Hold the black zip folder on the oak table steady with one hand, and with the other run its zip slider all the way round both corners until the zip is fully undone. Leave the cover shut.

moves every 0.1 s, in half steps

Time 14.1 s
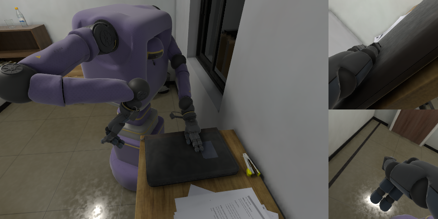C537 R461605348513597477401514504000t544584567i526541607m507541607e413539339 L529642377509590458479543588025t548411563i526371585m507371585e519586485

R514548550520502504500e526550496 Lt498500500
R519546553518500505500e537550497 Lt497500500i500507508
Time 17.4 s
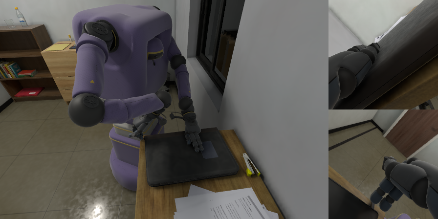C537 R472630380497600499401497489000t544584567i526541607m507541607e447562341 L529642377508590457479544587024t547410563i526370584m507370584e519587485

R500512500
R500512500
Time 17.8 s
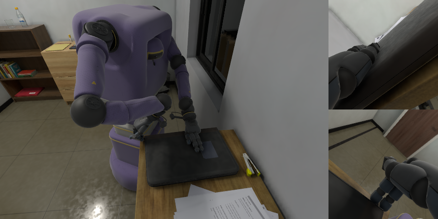C537 R472633380497600499401497489000t544584567i526541607m507541607e447563342 L529642377508590457479544587024t547410563i526370584m507370584e519587485

R500502500 Li500508508
R500500500
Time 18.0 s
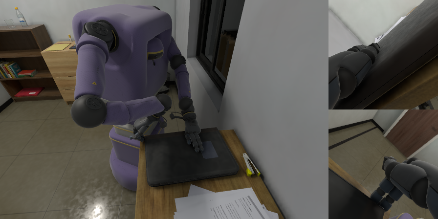C537 R472633380497600499401497489000t544584567i526541607m507541607e447563342 L529642377508590457479544587024t546410563i526370585m507370585e519587485

hold
hold
hold
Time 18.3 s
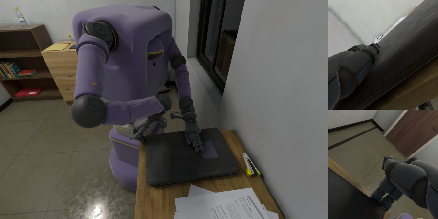C537 R472633380497600499401497489000t544584567i526541607m507541607e447563342 L529642377508590456479544587024t546411563i526370585m507370584e519587485

R503498501 Lm500508509
R504498501
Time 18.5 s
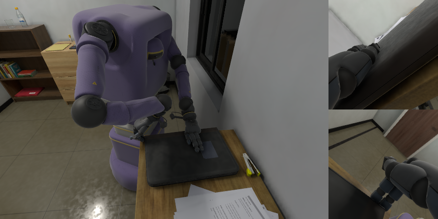C537 R473633380497600499401497489000t544584567i526541607m507541607e447563342 L529642377508590456479544587025t546411563i526370584m507370584e519587485

R507500502
R507500502
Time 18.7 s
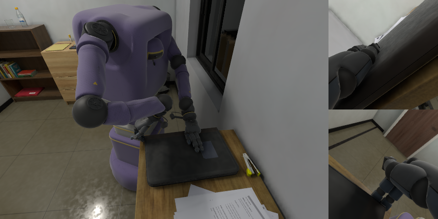C537 R473633380497600499401497489000t544584567i526541607m507541607e448563342 L529642377508590456479544587025t546411563i526370585m507370584e519587485

R507498502
hold
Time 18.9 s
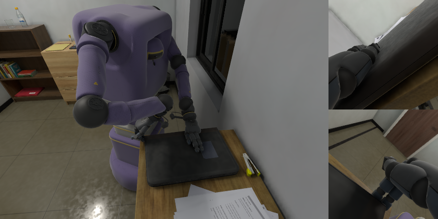C537 R474633380497600499401497489000t544584567i526542607m507542607e448564342 L529642377508590457479544587025t546411563i526370584m507370584e519587485

R504498501i500498499m500498499
hold
Ri500497499m500497499
Lt499500501
Ri500496499m500496499
R503498497i500496498m500496498
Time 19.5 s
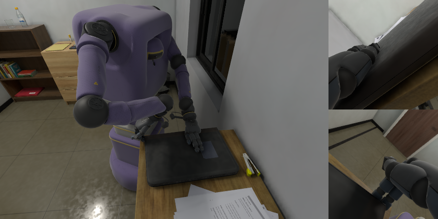C537 R474633380496600499401496489000t544584567i526542608m507542608e449564342 L529642377508590457479544587024t546410563i526370584m507370584e519587485

R504498492i500496498m500496498
R505500484498500501500
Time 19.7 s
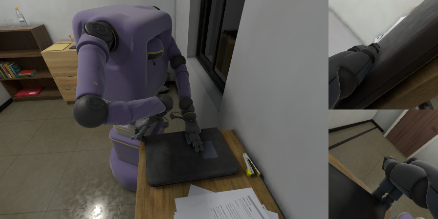C537 R474633380496600499401496489000t544584567i526542608m507542608e448563342 L529642377508590457479544587024t546410563i526370584m507370584e519587485

R508500479i500496498m500496498
R508498472499502503500
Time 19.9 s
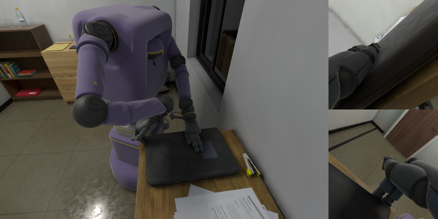C537 R474633378496600499401495489000t544584567i526542607m507542607e448563342 L529642377508590457479544587024t546410563i526370584m507370584e519587485

R508498466i500495497m500495497 Li500508509
R510498459499500503500
